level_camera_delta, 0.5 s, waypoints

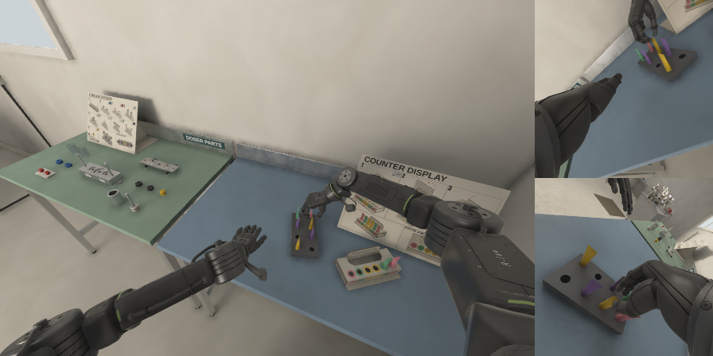R 165 597 485, 0 100 0, -99 0 10, 15, tips 13 25 104, 20 52 106, 5 54 105, -9 34 55, -18 33 50. L -51 578 322, 2 100 9, -22 9 -97, 25, tips 46 -87 62, 23 -121 81, 4 -129 86, -15 -122 82, -33 -103 71. Base. Camera 691, 0 65 76, 100 0 0

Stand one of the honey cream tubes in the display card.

R500528500500501500485t500507500i500491499m500491500r500500500l500500500 L500500500499501500499t501500500i500500500m500500500r500500500l500500500 B500500500
